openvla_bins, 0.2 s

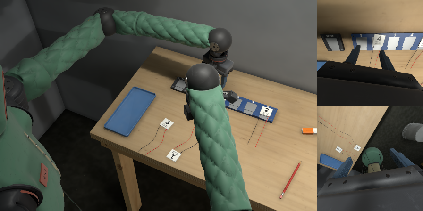R 122 71 1147, 6 65 76, 30 71 -64, 110. L 226 -96 1532, 5 65 76, 75 48 -46, 56. Camera 1202, -6 -65 -76

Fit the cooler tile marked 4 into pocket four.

128 128 128 128 128 128 255 144 142 140 127 120 118 130
